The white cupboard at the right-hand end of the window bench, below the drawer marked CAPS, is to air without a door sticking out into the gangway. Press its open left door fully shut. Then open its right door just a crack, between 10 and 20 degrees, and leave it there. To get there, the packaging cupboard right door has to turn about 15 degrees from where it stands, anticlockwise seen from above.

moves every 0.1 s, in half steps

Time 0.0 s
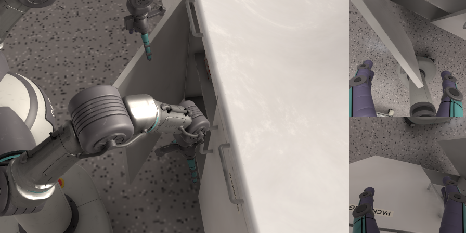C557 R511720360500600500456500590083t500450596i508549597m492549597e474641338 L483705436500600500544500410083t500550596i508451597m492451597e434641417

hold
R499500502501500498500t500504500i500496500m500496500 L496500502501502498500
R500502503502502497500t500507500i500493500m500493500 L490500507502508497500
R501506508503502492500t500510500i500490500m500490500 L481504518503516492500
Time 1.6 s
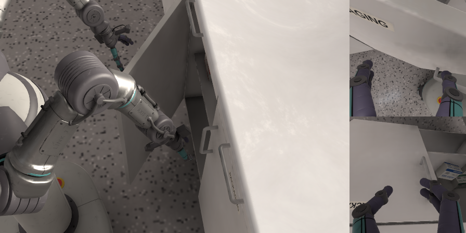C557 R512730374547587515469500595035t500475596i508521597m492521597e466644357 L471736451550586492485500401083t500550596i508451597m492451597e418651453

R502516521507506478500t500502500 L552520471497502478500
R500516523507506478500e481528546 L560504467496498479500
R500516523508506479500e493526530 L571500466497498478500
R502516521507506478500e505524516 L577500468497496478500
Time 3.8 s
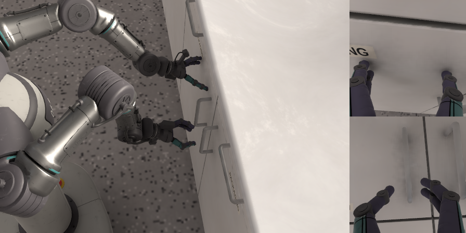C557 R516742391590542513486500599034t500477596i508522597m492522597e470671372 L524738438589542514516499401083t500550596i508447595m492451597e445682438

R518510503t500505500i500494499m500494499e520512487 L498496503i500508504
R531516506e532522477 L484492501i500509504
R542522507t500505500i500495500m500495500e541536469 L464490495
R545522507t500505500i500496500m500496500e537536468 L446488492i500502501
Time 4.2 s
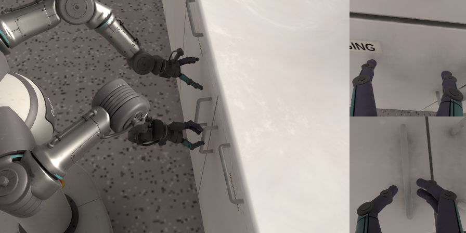C557 R524746392590542513486500599023t500482596i508516596m492516596e476675367 L519736438590542513515500401083t500550596i508455599m492451597e444679441

R535516504t500505500i500496500m500496500e525530476 L437486490i500497499
R522510501t500505500i500496500m500496500e514520485 L434486491i500496498e479464522
R509504502t500505500i500496500m500496500e508510493 L437486490e481468516
Rt500505500i500496500m500496500 L444488491i500498499
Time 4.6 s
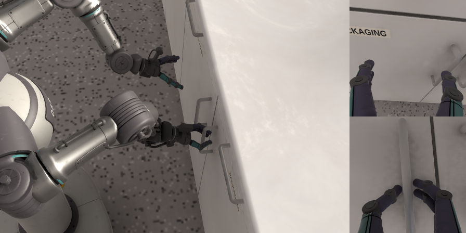C557 R528748392590542513486500599012t500488596i508512596m492512596e480680364 L506733436590542513514500401083t500550596i508452597m492451597e439671446

R500500500t500505500i500496500m500496500 L458492493
Rt500505500i500496500m500496500 L472494497
Rt500505500i500496500m500496500
Rt500505500i500496500m500496500
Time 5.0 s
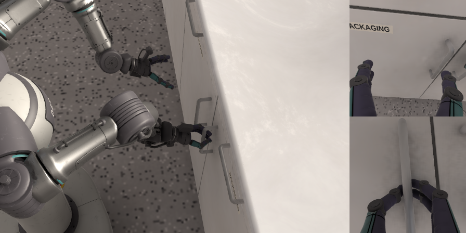C557 R528748392590542513486500599002t500494596i508507597m492507597e480680364 L501732435590542513514500401083t500550596i508451597m492451597e436668448

Rt500505500i500496500m500496500
Ri500496500m500496500
Rt500501500i500499500m500499500
R497498500t500510495i500493497m500493497
R491498498500498500500t500520486i500484491m500484491
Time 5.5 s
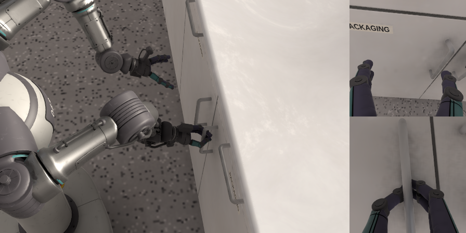C557 R528748392590542513486500599000t500498596i508504596m492504596e480680364 L501732435590542513514500401083t500550596i508451597m492451597e436668448

R482500497500494500500t500527475i500477484m500477484
R466500492500490500500t500526474i500478484m500479484
R453498489500486500500t500522478i500482486m500485488
R445498486500484500500t500514487i500490493m500493495
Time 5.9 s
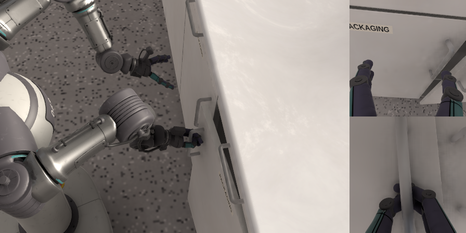C557 R523748391589542518480500598000t500514584i508489588m492488587e480678364 L501732435590542513514500401083t500550596i508451597m492451597e436668448

R446498482500484500500t500504499i500495498m500497500e506492492
R447500480500484500500t500497505i500500502m500501503e512498484
R447500480500484500500t500479516i500513509m500513509e507500490
R450500480500486500500t500504500i500490493m500491494
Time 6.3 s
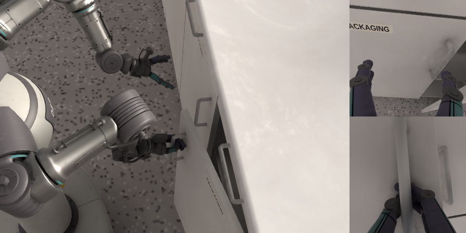C557 R509748387585542530467500594000t500517583i508491591m492490590e481676362 L501732435590542513514500401083t500550596i508451597m492451597e436669448

R457500480500488500500t500502501i500491494m500493496
R471500485500490500500t500500502i500495497m500496498
R483500492t500496505i500500501m500501502
R492500497t500497504
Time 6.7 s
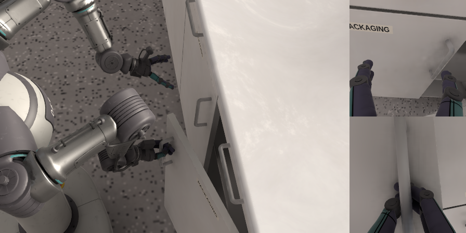C557 R503748384583542536460500592000t500516586i508490591m492489590e481676362 L501732435590542513514500401083t500550596i508451597m492451597e436668448

Rt500498502m500500501
Rt500499501i500497498
hold
Ri500498498
Rt500491504i500505501m500507503
Rt500479508i500518505m500519506
Rt500470510i500522505m500523506
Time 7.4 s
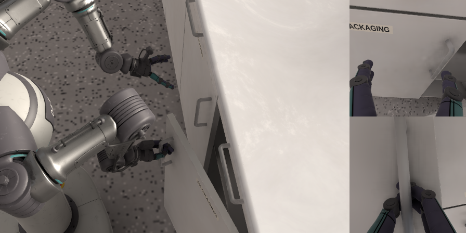C557 R502748384583542536461500592000t500515587i508492592m492490591e481676363 L501732435590542513514500401083t500550596i508451597m492451597e436668448

Rt500469510m500526505
Ri500519503
Rt500485502
hold
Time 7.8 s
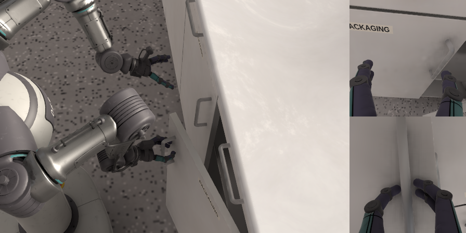C557 R502748384583542536461500592020t500484597i508514597m492516597e481676363 L501732435590542513514500401083t500550596i508451597m492451597e436668448

Rt500498499m500502500
hold
hold
hold
R491498496t500498500i500502500m500502500
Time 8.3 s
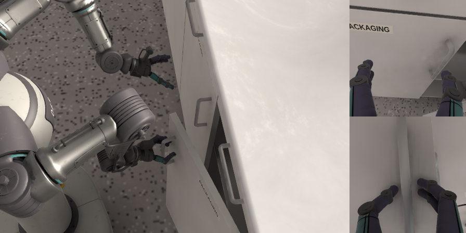C557 R502748384583542536461500592024t500482596i508517597m492517597e481676363 L501732435590542513514500401083t500550596i508451597m492451597e436668448

R479498492t500494500i500505500m500505500
R464500485t500491500i500509500m500509500
R448500479t500489500i500511500m500511500
R441500475t500488500i500512500m500512500
